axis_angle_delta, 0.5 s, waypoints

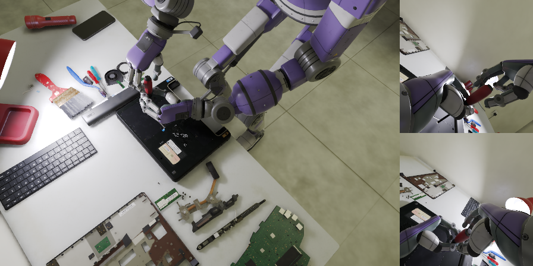R 416 -81 157, 3 2 -100, 100 4 4, 35, tips 15 22 124, 25 73 126, 6 71 125, -10 41 60. L 425 -82 107, 21 -98 -2, -98 -21 -5, 10, tips 16 -30 125, 21 -54 126, 4 -55 125, -9 -35 99. Base. Camera 655 340 788, -35 -30 -89, -76 65 8

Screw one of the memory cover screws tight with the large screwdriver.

right position: 0.0 -0.1 0.4; rotation: -0.02 -0.02 1.00 58.9; gripper: 3.9; thumb: 0.0 -0.3 0.0; index: 0.0 0.1 0.0; middle: 0.0 0.2 0.0; ring: 0.0 0.0 0.5
left position: 0.0 0.0 0.0; rotation: -0.73 0.08 0.68 0.1; gripper: 1.0; index: 0.0 0.0 0.0; middle: 0.0 0.0 0.0; ring: 0.0 0.0 0.0
base: 0.0 0.0 0.0
